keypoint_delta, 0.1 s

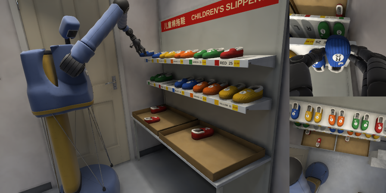R -15 45 1933, 47 86 21, -42 1 91, 63, tips 0 -43 176, 15 42 178, -15 43 178. Base. Camera 729, -2 26 97, 100 9 0

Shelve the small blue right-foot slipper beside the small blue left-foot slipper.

R550508521495499517506498490t500518497i500485497m500485498 B500500500
